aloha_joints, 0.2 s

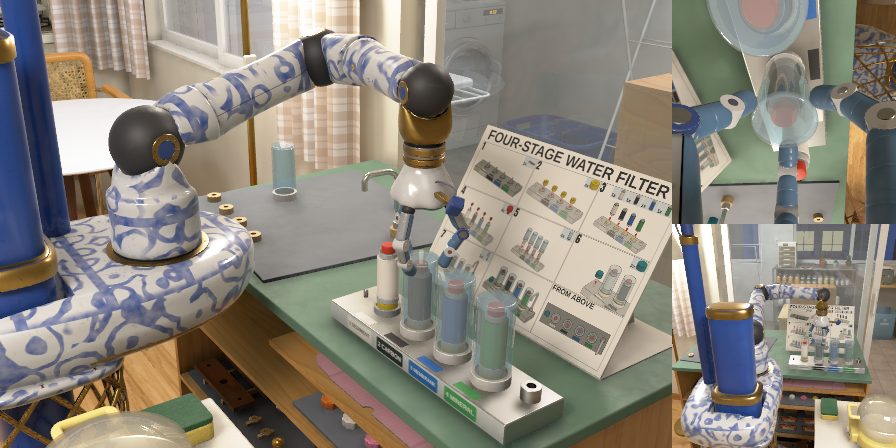R joints -11 76 -96 112 75 90 118, 353 -298 160, 1 1 -100, -76 65 0, 51, tips 0 -33 146, 31 13 146, -27 20 147. Torso joints 535. Base. Camera -338 -1121 659, 51 77 -38, 83 -55 -1
[-0.184, 1.318, -1.673, 1.961, 1.306, 1.576, 2.066, 0.36, 0.000, -0.033, 0.146, 0.031, 0.013, 0.146, -0.027, 0.020, 0.147, 0.535, 0.000, 0.000, 0.000]

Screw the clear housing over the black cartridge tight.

[-0.185, 1.315, -1.674, 1.962, 1.302, 1.575, 2.060, 0.37, 0.000, -0.035, 0.146, 0.033, 0.014, 0.146, -0.027, 0.021, 0.147, 0.535, 0.000, 0.000, 0.000]
